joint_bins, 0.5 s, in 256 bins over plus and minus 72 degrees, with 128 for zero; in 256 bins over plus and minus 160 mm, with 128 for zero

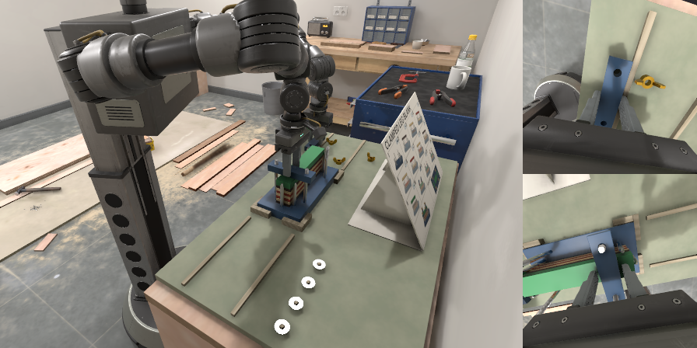R joints 104 15 -113 109 -68 7 27, 476 -113 152, 0 0 -100, -42 -91 0, 44. L joints 94 31 -124 87 -58 4 33, 556 291 41, 0 0 -100, 91 -41 0, 34. Torso joints 778. Base. Camera 498 -843 600, -12 83 -54, 99 13 -2

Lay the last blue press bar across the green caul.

140 145 128 132 123 138 126 92 149 122 130 141 119 141 119 0 128 128 128 128
